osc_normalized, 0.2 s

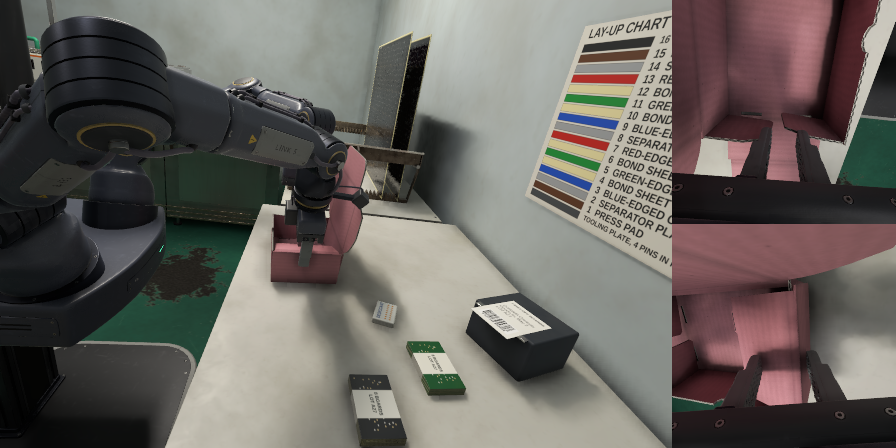R 500 -89 67, -1 29 -96, 4 -95 -29, 46. L 494 98 73, -7 -1 -100, -100 -5 7, 25. Base. Camera 447 -727 392, 16 91 -37, 98 -11 14

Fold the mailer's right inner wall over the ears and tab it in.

[0.038, 0.007, -0.047, -0.151, -0.176, -0.042, 0.17, 0.000, -0.003, 0.000, 0.000, 0.000, 0.000, 0.54, 0.000, 0.000, 0.000]
